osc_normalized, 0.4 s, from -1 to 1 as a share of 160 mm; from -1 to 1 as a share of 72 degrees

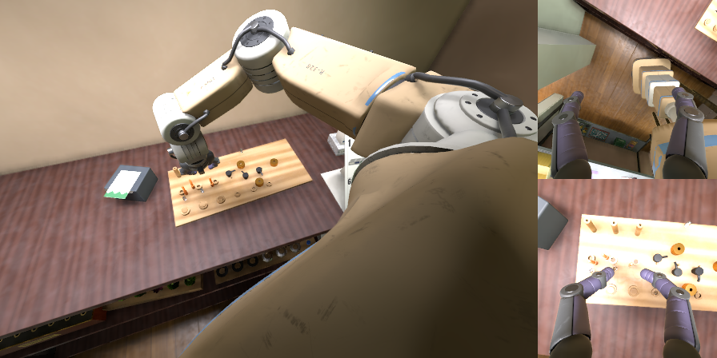R 512 -228 945, 42 -20 -88, -41 -91 1, 38, tips 0 -28 146, 0 27 147. L 355 313 1280, 0 0 -100, 0 -100 0, 126, tips 0 75 146, 0 -74 147. Base. Head -48 53. Camera 66 -54 1467, 40 -45 -80, -74 -67 0

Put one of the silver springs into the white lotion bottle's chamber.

[0.201, 0.479, -0.337, -0.002, 0.003, 0.149, 0.39, 0.000, 0.000, 0.000, 0.000, 0.000, 0.000, 0.001, 0.006, -0.002, 0.000, 0.000, 0.000, -1.00, 0.000, 0.000, 0.000, 0.000, 0.000, 0.000, 0.000, 0.000, 0.000, 0.000, 0.000]
